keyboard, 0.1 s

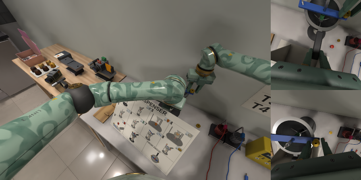R 311 437 406, 0 100 0, 98 0 -22, 34. L 164 445 313, 23 91 35, 85 -1 -52, 24. Base. Head 0 47. Camera 1538, 0 73 68, 100 0 0

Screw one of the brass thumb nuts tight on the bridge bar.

R> d1 q11 L> x5
